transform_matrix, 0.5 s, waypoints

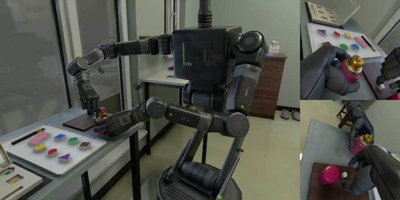R 516 -236 40, 1 3 -100, 20 98 3, 23, tips 15 20 124, 15 73 125, 6 43 74, -10 40 66, -22 39 60. L 548 -131 34, 9 -89 -45, -99 -11 0, 44, tips 15 -17 125, 24 -75 126, 7 -77 126, -10 -40 66, -22 -38 59. Base. Camera 932 493 369, -69 -65 -32, -68 73 -2
right matrix: -0.980 0.199 0.008 0.516 0.199 0.979 0.032 -0.236 -0.001 0.033 -0.999 0.040; gripper: 0.023; thumb: 0.015 0.020 0.124; index: 0.015 0.073 0.125; middle: 0.006 0.043 0.074; ring: -0.010 0.040 0.066; little: -0.022 0.039 0.060
left matrix: 0.048 -0.994 0.094 0.548 -0.450 -0.106 -0.887 -0.131 0.892 0.000 -0.453 0.034; gripper: 0.044; thumb: 0.015 -0.017 0.125; index: 0.024 -0.075 0.126; middle: 0.007 -0.077 0.126; ring: -0.010 -0.040 0.066; little: -0.022 -0.038 0.059
base: 0.000 0.000 0.000

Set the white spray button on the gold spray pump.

right matrix: -0.980 0.200 0.013 0.517 0.200 0.979 0.034 -0.236 -0.006 0.036 -0.999 0.026; gripper: 0.011; thumb: 0.015 0.029 0.125; index: 0.015 0.063 0.125; middle: 0.006 0.043 0.075; little: -0.021 0.039 0.060
left gripper: 0.026; thumb: 0.016 -0.031 0.122; index: 0.023 -0.068 0.124; middle: 0.006 -0.069 0.123; ring: -0.010 -0.040 0.061; little: -0.021 -0.040 0.056
